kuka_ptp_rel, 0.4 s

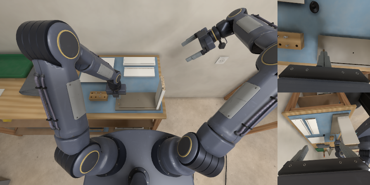R joints 20 35 8 64 20 88 74, 544 -252 313, -1 71 -70, -100 -1 0, 108. L joints -25 42 -18 117 -18 27 28, 398 130 69, 0 0 -100, 0 -100 0, 0. Torso joints 569. Base. Head 0 60. Camera 40 -1 746, 50 0 -87, 0 -100 0

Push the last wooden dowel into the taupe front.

L: PTP_REL {A1 0.27, A2 0.72, A3 -0.04, A4 -0.01, A5 -0.06, A6 -0.76, A7 0.00}
L: GRIP(0.2)
